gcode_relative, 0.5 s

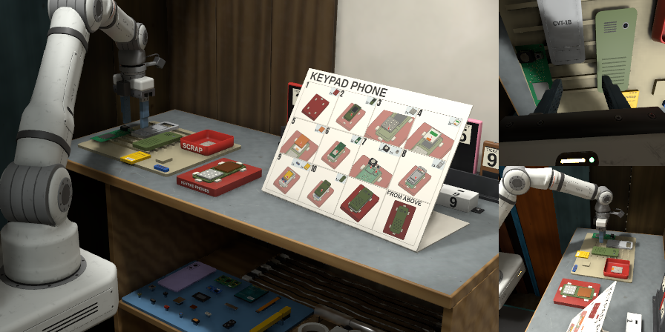R 589 306 70, 0 -1 -100, -1 -100 1, 58. Camera -701 -1145 665, 72 59 -35, 64 -77 1

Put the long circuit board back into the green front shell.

G91 G1 X3.4 Y72.2 Z-6.0
